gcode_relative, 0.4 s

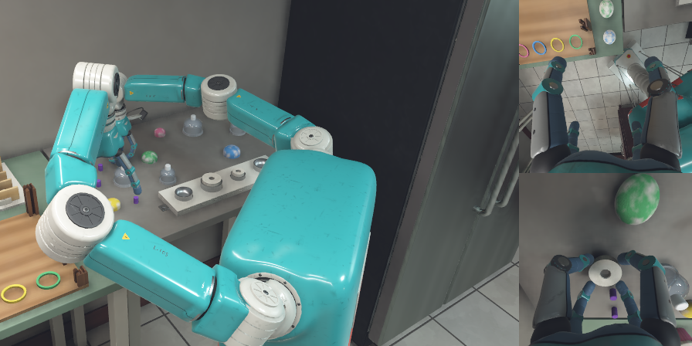R 621 -389 29, 0 0 -100, -14 99 0, 49, tips 0 -31 123, 31 0 123, 0 32 123, -32 0 123. L 412 76 301, 0 0 -100, 0 -100 0, 126, tips 0 73 123, 73 0 123, 0 -73 123, -73 0 123. Base. Camera -79 954 1023, 17 -81 -57, -96 -27 10

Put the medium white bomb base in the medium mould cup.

T1 G91 G1 X-0.4 Y-0.5 Z2.5 A0.0 B0.0 C0.0 S27.2
T1 M100 (thumb) 0.0 7.1 -1.5
T1 M100 (index) -9.3 0.0 -2.2
T1 M100 (middle) 0.0 -9.5 -3.0
T1 M100 (ring) 8.8 0.0 -2.2
